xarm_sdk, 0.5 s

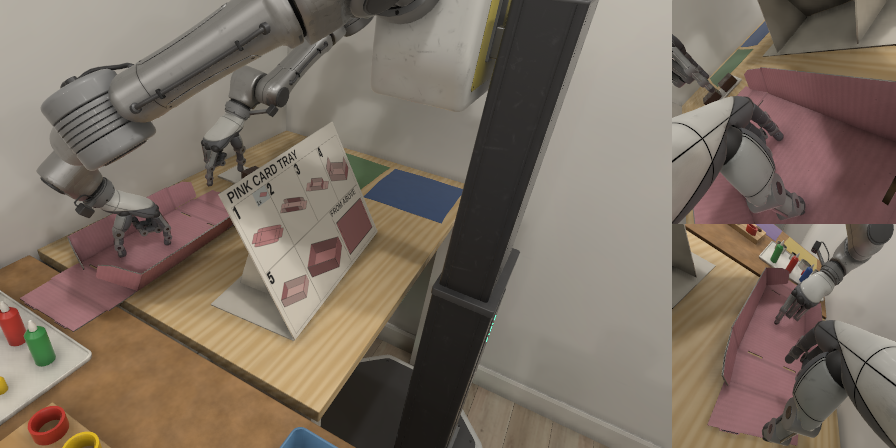R 537 28 103, -1 -4 -100, 17 98 -4, 57, tips 10 1 134, 16 101 136, 7 47 80, -11 43 72. L 550 281 18, 0 -1 -100, 39 92 -1, 54, tips 11 -2 134, 16 -98 135, 7 -47 79, -11 -44 70. Base. Camera -196 785 630, 40 -74 -54, -86 -51 7
right.set_servo_cartesian([536.6, 28.1, 103.1, -177.8, -0.4, 170.3])
right.set_gripper_position(470)
right.move_thumb(10.4, 0.6, 133.5)
right.move_index(15.9, 101.2, 135.8)
right.move_middle(6.5, 47.1, 80.2)
right.move_ring(-10.5, 43.2, 71.5)
left.set_servo_cartesian([549.6, 281.4, 17.7, -179.6, 0.0, 157.0])
left.set_gripper_position(442)
left.move_thumb(10.7, -2.4, 133.7)
left.move_index(15.9, -98.0, 135.5)
left.move_middle(6.8, -47.1, 79.0)
left.move_ring(-11.1, -43.5, 70.2)
base.move(0.0, 0.0, 0.0)

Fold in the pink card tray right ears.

right.set_servo_cartesian([605.2, 19.6, 102.1, -172.3, -0.5, 154.3])
right.move_thumb(10.0, 0.8, 133.2)
right.move_index(15.8, 101.4, 135.8)
right.move_middle(6.5, 47.2, 80.6)
right.move_ring(-10.5, 43.3, 71.0)
left.set_servo_cartesian([548.8, 281.7, 13.8, -180.0, -0.1, 157.0])
left.set_gripper_position(456)
left.move_thumb(10.6, -2.5, 134.4)
left.move_index(16.1, -100.5, 135.3)
left.move_middle(6.8, -47.1, 78.3)
left.move_ring(-11.1, -43.5, 70.3)
base.move(0.1, 0.1, 0.0)
